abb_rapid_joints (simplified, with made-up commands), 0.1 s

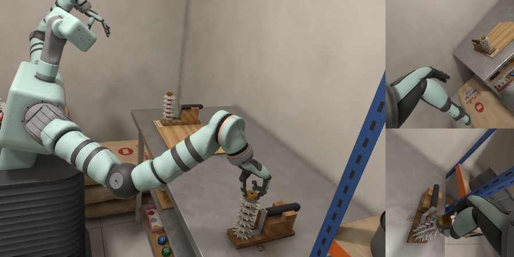R joints 62 67 16 66 74 -117 49, 599 -606 163, 0 0 -100, 86 -51 0, 12, tips 12 22 104, 14 56 105, 5 37 59. L joints -61 95 134 100 158 -134 67, 330 453 374, 0 0 -100, -100 0 0, 81, tips 13 10 103, 18 -89 104, 3 -89 105. Torso joints 117. Base. Camera 175 -1086 619, 39 82 -43, 92 -38 11
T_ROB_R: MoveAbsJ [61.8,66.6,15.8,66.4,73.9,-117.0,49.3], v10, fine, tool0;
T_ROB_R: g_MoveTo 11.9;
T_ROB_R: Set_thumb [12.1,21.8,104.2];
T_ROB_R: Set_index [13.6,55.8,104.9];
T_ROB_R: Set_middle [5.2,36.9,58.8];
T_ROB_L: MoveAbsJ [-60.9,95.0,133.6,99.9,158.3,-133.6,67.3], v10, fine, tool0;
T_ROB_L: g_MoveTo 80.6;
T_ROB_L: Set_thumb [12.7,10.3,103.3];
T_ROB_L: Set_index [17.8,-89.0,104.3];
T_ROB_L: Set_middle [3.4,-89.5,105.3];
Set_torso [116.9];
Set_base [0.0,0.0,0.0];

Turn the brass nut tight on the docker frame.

T_ROB_R: MoveAbsJ [61.9,66.6,15.8,66.4,73.9,-117.1,49.3], v10, fine, tool0;
T_ROB_R: g_MoveTo 15.0;
T_ROB_R: Set_thumb [14.6,17.8,104.2];
T_ROB_R: Set_index [11.7,60.3,104.9];
T_ROB_R: Set_middle [5.2,36.9,58.2];
Set_base [0.0,0.1,0.0];
